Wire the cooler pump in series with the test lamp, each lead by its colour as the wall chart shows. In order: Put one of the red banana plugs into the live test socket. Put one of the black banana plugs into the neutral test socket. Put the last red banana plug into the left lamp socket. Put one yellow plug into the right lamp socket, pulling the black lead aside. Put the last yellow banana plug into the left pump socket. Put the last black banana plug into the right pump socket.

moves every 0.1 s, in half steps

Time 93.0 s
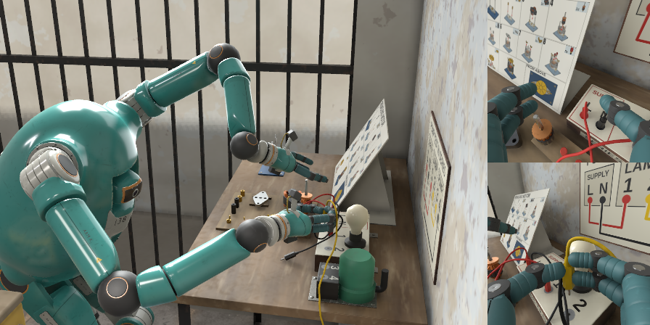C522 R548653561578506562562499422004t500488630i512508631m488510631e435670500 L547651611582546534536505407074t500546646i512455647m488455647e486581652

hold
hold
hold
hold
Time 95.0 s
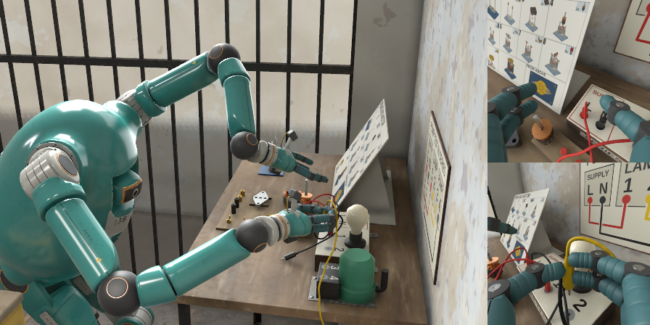C522 R548653561578506562562499422004t500488630i512508631m488510631e435670500 L547651611582546534536505407074t500546646i512455647m488455647e486581652

hold
hold
hold
hold
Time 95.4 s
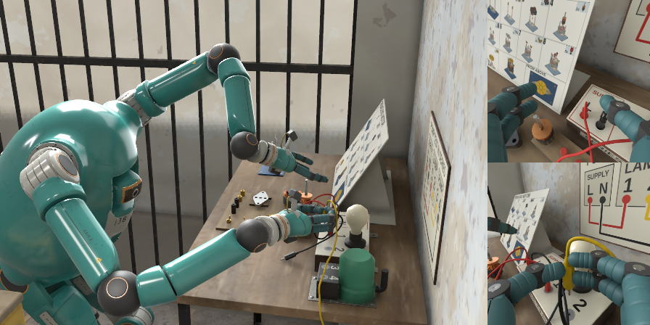C522 R548653561578506562562499422004t500488630i512508631m488510631e435670500 L547651611582546534536505407074t500546646i512455647m488455647e486581652

hold
hold
hold
hold
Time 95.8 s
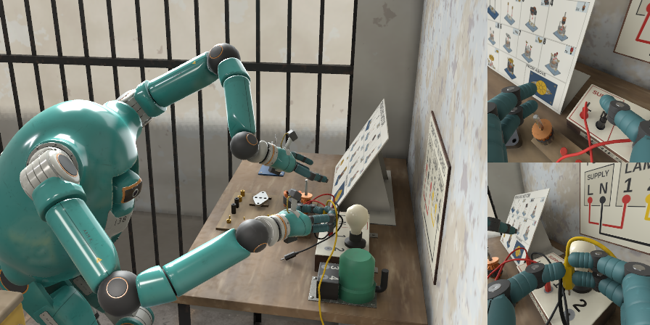C522 R548653561578506562562499422004t500488630i512508631m488510631e435670500 L547651611582546534536505407074t500546646i512455647m488455647e486581652

R496496495 Lt500495495i500507493m500506494
R490494488 Lt500490490i500512486m500511487
R481490479 Lt500488485i500512485m500512485
R473488473 L498500499t500490489i500510491m500510490
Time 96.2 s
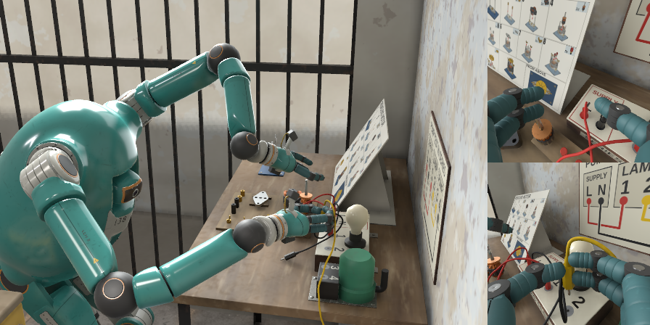C522 R547652559578506562562499422004t500488630i512508631m488510631e433670498 L547651611582546534536505407056t500538639i512465637m488464638e486581652

R463480463 L494498490500502504500t500493493i500510496m500510495
R455474452 L487496478499504511500i500506499m500510499
R449468449 L477494457498508517500t500497499i500505499m500506499
R446464448e451488459 L469492442497510523500t500495501i500504500m500504500
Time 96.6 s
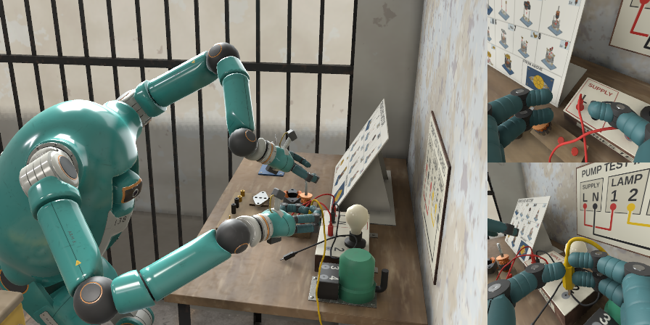C522 R538648551578506562562499422004t500488630i512508631m488510631e424667490 L545651608580551532533506406036t500529629i512475631m488476631e485580651

R446458448 L462494434497514528500t500495501i500499500m500500499
R449454451 L459500430496514529500t500493499i500502499m500503499
R450444457500500500500 L458506429494516529500t500498500i500502500m500501500
R453442460 L457516431493516530500t500498498i500504499m500503499
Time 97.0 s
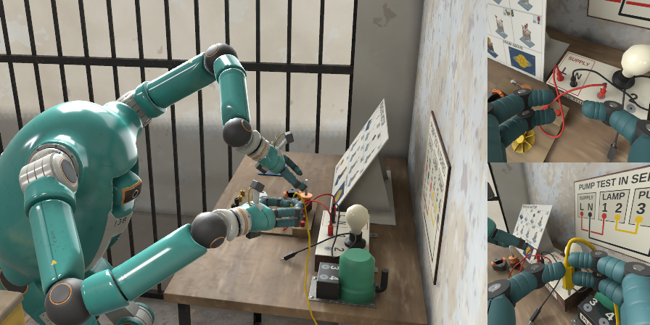C522 R527638540578506562562498422004t500488630i512508631m488510631e413662482 L536650593571567523522510403027t500522629i512477630m488479630e484581647

R459434466 L457524435493516530500t500494496i500508497m500507497
R464430470 L458534438493518528500t500500501i500500501m500499501
R469426473 L461544444493518528500t500502502
R472422479 L467550450493518528500m500496502
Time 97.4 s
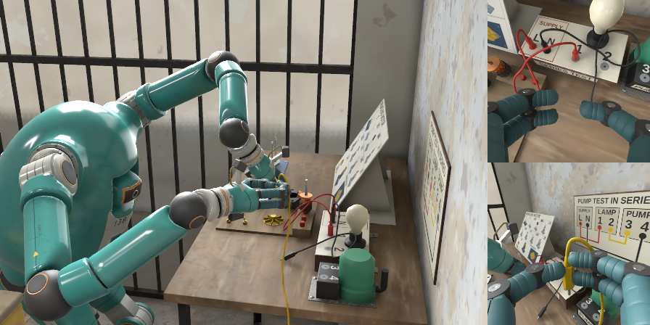C522 R517624533578506562562499422004t500488630i512508631m488510631e408654476 L526657579557581511507509401021t500520628i512482630m488482630e486586643

R477418484 L482562457492516525500e514538487
R484418487 L494570468494516521500i500499500
R489416490 L510572480495512515500
R492414494 L521566490495506509500
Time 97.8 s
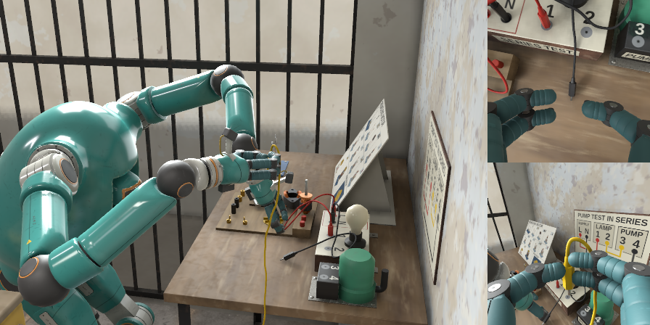C522 R512604530578506562562499422004t500488630i512508631m488510631e408643474 L523673570542591501494504400026t500523629i512479631m488479631e489595641

R495412497 L519552498497502505500
R496414498 L512532499499502502500
R496418500 L506516501
R497426501
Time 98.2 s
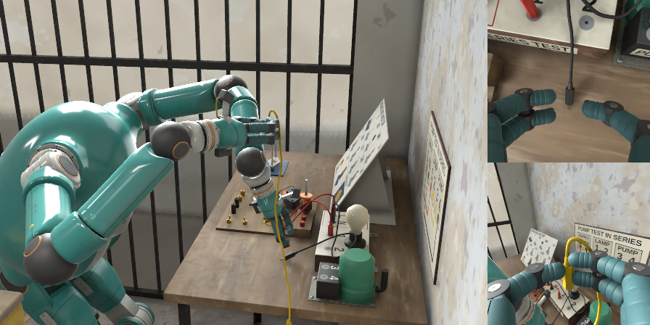C522 R511588529578506562562498422004t500488630i512508631m488510631e413632473 L525680569539592500492503400026t500523629i512479631m488479631e491601640

R500438500
R500452500
R498468499
R500480500
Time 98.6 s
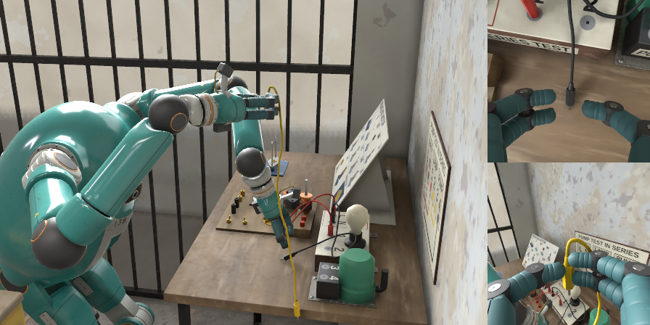C522 R511575529578506562562499422004t500488630i512508631m488510631e417626474 L525681570540592500492503400026t500523629i512479631m488479631e491601640

R500490500
hold
hold
hold
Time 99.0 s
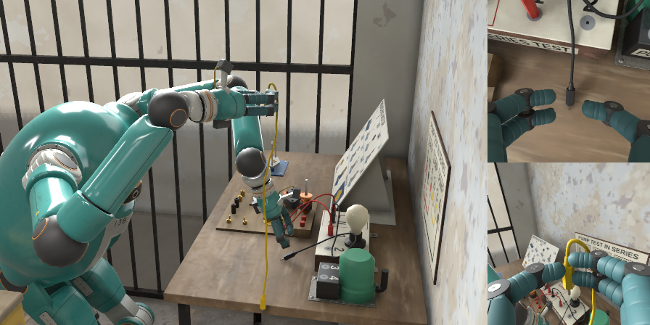C522 R511574529578506562562499422004t500488630i512508631m488510631e417625475 L525681570540592500492503400026t500523629i512479631m488479631e491601640

hold
hold
hold
hold
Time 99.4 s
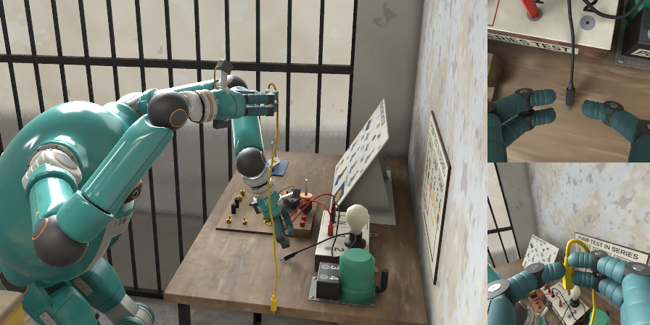C522 R511574529578506562562499422004t500488630i512508631m488510631e417625475 L525681570540592500492503400026t500523629i512479631m488479631e491601640

hold
hold
hold
hold
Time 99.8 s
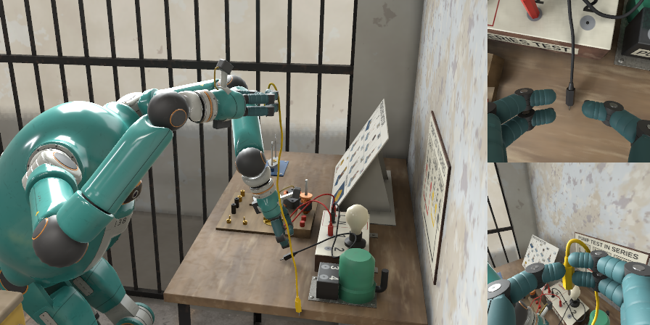C522 R511574529578506562562499422004t500488630i512508631m488510631e417625475 L525681570540592500492503400026t500523629i512479631m488479631e491601640

hold
hold
hold
hold
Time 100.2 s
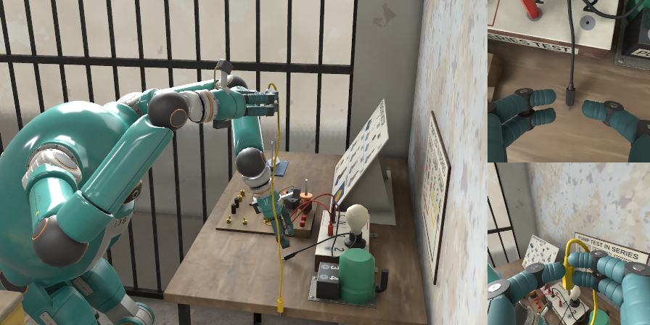C522 R511574529578506562562499422004t500488630i512508631m488510631e417625475 L525681570540592500492503400026t500523629i512479631m488479631e491601640

hold
hold
hold
hold
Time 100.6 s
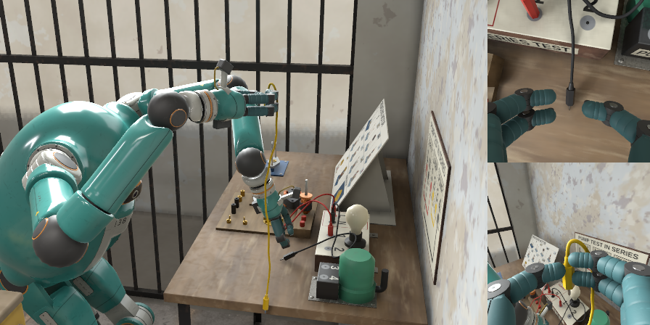C522 R511574529578506562562499422004t500488630i512508631m488510631e417625475 L525681570540592500492503400026t500523629i512479631m488479631e491601640

hold
hold
hold
hold
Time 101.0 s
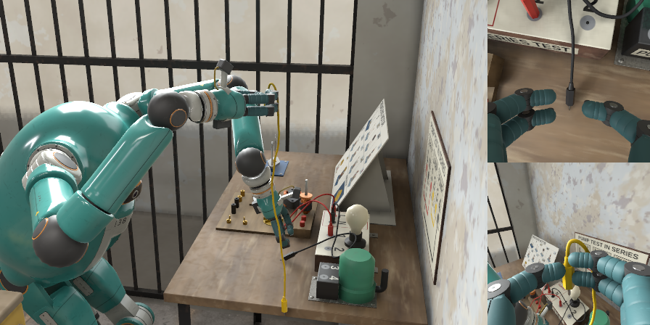C522 R511574529578506562562499422004t500488630i512508631m488510631e417625475 L525681570540592500492503400026t500523629i512479631m488479631e491601640

hold
hold
hold
hold
